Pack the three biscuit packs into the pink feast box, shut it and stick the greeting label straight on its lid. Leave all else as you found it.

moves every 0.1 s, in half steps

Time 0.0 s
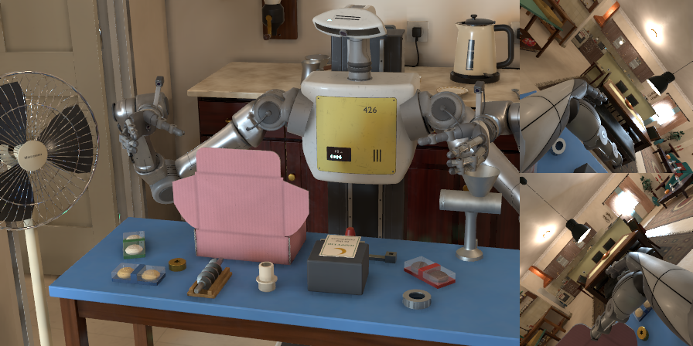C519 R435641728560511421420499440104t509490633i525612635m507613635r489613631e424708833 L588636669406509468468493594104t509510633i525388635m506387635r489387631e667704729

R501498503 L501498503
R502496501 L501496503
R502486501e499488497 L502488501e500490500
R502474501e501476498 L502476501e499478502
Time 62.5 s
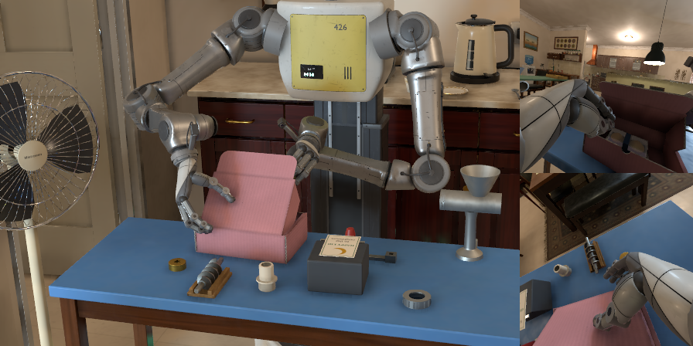C519 R469686714578559479441555440075t511505633i525596636m507596635r489597631e415649825 L508678748442556441462546580000t518455634i525445636m507445635r489444632e608692788

Rt500500501 L497478516490520471500t500497499i499503499m500501500e504482464
L494476517490518469500e497480463
L493474519489518466500e488480464
L490470517489516466500t500497499e480480464
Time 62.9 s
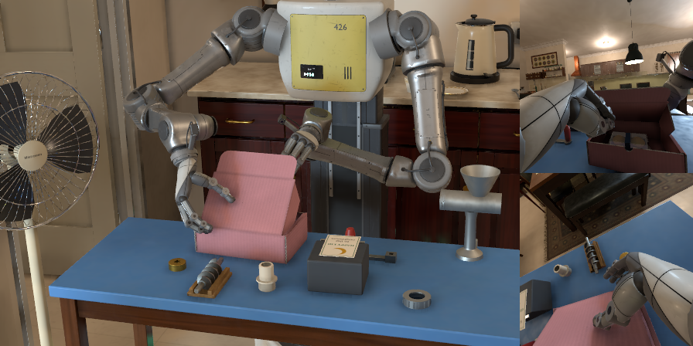C519 R469686714578559479441555440075t511505634i525596636m507596635r489597631e415649825 L506673752448565444486558580000t518456634i525445636m507445635r489444632e607689781

L482464518489514468500t500497499e465480461
L478458518489512468500e449480467
L468450520488510464500e429492491
L458440518488508464500i500502499e408490498
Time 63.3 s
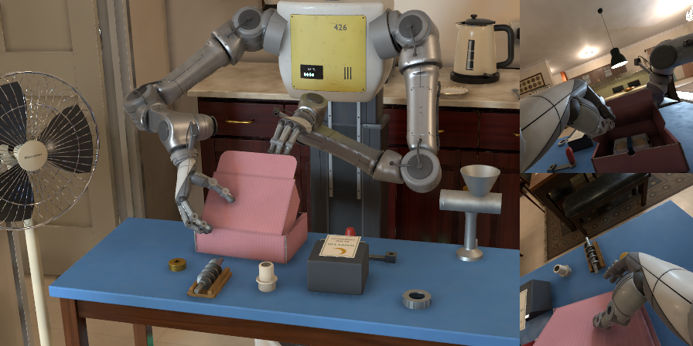C519 R469686714578559479442555440075t511505634i525596636m507596635r489597631e415649825 L502665755460571442508566575000t518456634i525445636m507445635r489444632e597686775

Rt500500499 L446434512488504465500e391474486
L443436499489502468500e393458474
L454460480493500477500e431462474
L472484467496500489500i499503499e473474478
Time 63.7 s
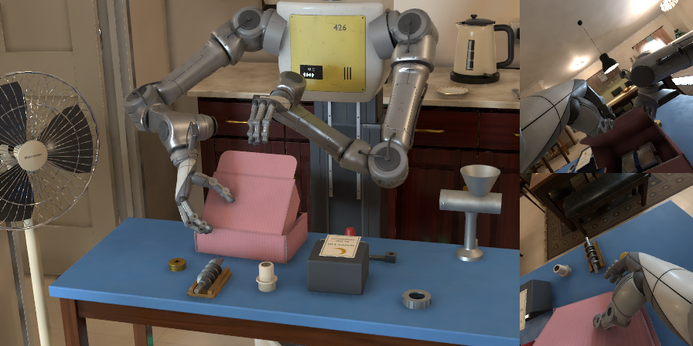C519 R469686714578559479442555440075t511505633i525596636m507596635r489597631e415649825 L491654755476575438525567570000t518455634i525445636m507445635r489444632e576679772

L488496474497500496500
hold
hold
hold
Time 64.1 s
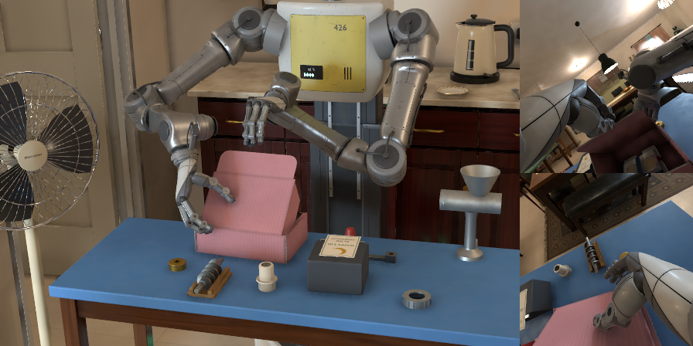C519 R469686714577560479441555440074t511506633i525596636m507596635r489597631e415649825 L489654751478574437526567570000t518455634i525445636m507445635r489444632e576677770

Rt500499501
hold
L504500500
hold
